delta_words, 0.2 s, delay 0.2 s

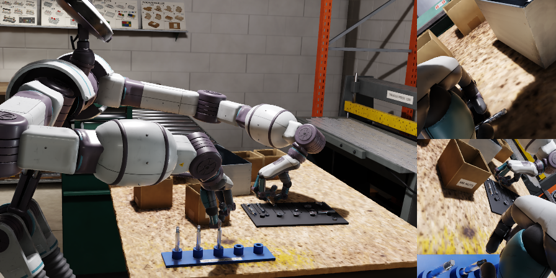R 55 521 1350, 19 98 2, 34 -8 94, 7, tips 24 39 133, 27 77 135, 9 55 93. L 236 602 1792, 0 100 0, 98 0 21, 7, tips 24 -38 133, 27 -78 135, 9 -54 93. Base. Camera 615, 1 21 98, 100 -4 0

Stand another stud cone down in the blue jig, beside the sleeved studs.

R down 1 close 1t500500500i500500500m500500500 L down 7 open 1t500501500i500500500m500500500 B500500500
